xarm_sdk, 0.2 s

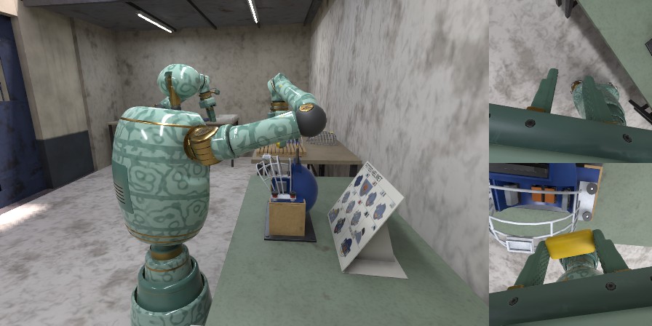R 395 -239 1130, 1 -1 -100, -44 -90 0, 57. L 466 355 1170, 25 -3 -97, -12 -99 0, 33. Base. Camera -361 -979 1327, 60 76 -26, 78 -62 -2
right.set_servo_cartesian([395.2, -239.1, 1130.0, 179.9, -0.5, -26.4])
right.set_gripper_position(439)
left.set_servo_cartesian([466.0, 355.2, 1169.8, 179.8, -14.5, -7.1])
left.set_gripper_position(257)
base.move(0.0, 0.0, 0.0)

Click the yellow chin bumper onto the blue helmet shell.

right.set_servo_cartesian([409.0, -181.5, 1133.8, 180.0, 0.0, -34.4])
right.set_gripper_position(363)
left.set_servo_cartesian([466.1, 355.2, 1169.7, 179.8, -14.5, -7.1])
